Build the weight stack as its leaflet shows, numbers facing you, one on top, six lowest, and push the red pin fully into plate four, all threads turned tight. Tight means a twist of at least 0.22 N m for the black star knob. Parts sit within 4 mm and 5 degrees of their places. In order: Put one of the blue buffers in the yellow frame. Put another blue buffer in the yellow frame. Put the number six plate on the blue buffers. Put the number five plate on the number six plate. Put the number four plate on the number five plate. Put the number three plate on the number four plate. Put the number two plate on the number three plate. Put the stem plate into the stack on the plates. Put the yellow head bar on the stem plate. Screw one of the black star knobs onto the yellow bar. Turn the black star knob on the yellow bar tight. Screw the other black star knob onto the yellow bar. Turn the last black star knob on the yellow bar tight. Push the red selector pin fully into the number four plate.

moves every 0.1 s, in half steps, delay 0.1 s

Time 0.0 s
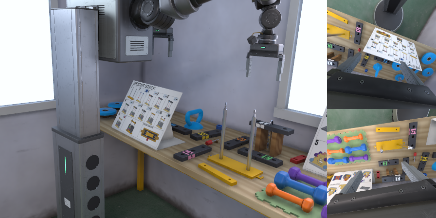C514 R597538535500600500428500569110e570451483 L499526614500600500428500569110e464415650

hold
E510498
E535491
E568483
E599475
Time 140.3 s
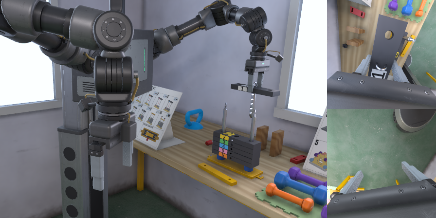C514 R475573399500600500537500593110e417488404 L597555559500600500424500435056e568473613

L437504448e492486466
L445510455e498498468
L456516465e502508472
L466522474e505514476
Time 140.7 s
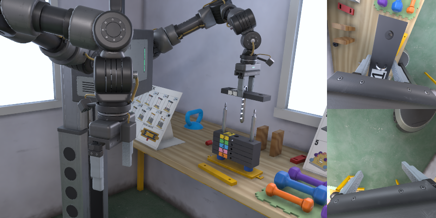C514 R475574399500600500537500593110e417488404 L585559549500600500424500435056e567471607

L475522482e507514482
L481522489e507514486
L488520495e505514490
L494516498e504512492
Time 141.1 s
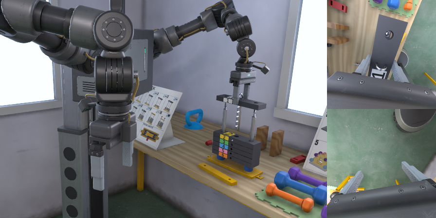C514 R475574399500600500537500593110e417488404 L581566545500600500424500435056e569475603

L498508500e504508496
L498500502e502502496
L496496502e500500498
Le498496498
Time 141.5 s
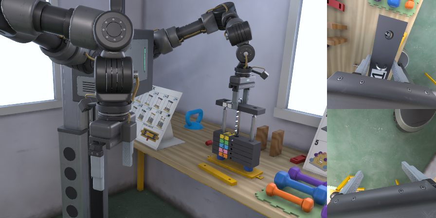C514 R475574399500600500537500593110e417488404 L581570545499600500424500435056e570478602

hold
hold
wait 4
L498488502
hold
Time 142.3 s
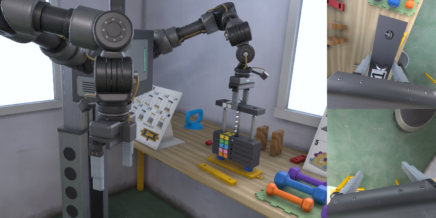C514 R475574399500600500537500593110e417488404 L580570545499600500424500435056e570478602

hold
hold
L498492500
L498496500502500498500
L498502500
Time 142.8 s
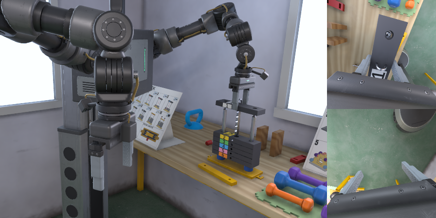C514 R475574399500600500537500593110e417488404 L581570545499600500424500435056e570479602

L498506500
L498510500e504510496
L498514500e504510496
L496520502e506516496
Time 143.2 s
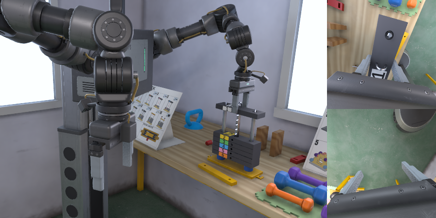C514 R475574399500600500537500593110e417488404 L581574545500600501424501435056e571481601

L496524502e506518494
L496528500e506518492
L498530500e506520492
L498530500e507524492
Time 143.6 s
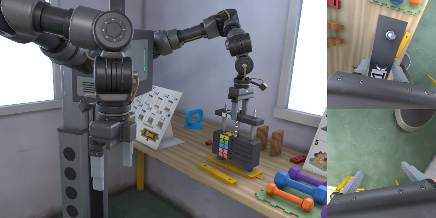C514 R475574399500600500537500593110e417488404 L581582545500600501424501435056e573486600

L496530502e508526496
L496532500e506524492
L496532502e506524494
L498526500e504518492
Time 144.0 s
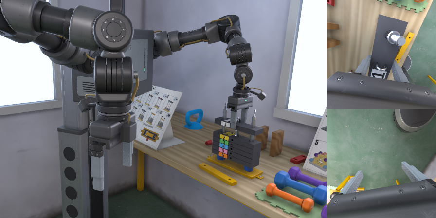C514 R475574399500600500537500593110e417488404 L581591545500600501424501435056e575492599

L498520500e504516496
L498512500e502512494
L496508502e502510498
L498510502e502510500
